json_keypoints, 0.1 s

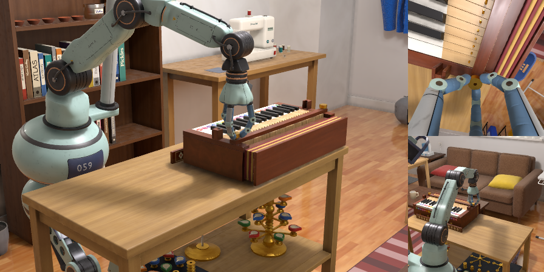R 584 139 141, -1 0 -100, 98 -22 -1, 20, tips 0 -19 146, 16 7 146, -14 8 146. Base. Camera 1548 -1010 602, -66 69 -30, 73 69 -1
{"arm": {"points": [584.7, 138.9, 261.0, 564.2, 143.2, 141.1, 603.0, 134.4, 140.8], "thumb": [0.0, -19.3, 145.9], "index": [16.2, 7.1, 146.0], "middle": [-14.4, 8.5, 145.6]}, "base": [0.0, 0.0, 0.000]}

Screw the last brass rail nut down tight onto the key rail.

{"arm": {"points": [584.6, 136.7, 259.9, 574.2, 145.4, 140.0, 592.7, 128.2, 139.9], "thumb": [0.0, -3.9, 138.5], "index": [-0.7, -2.5, 136.2], "middle": [-2.3, -4.5, 136.6]}, "base": [0.0, 0.2, 0.000]}
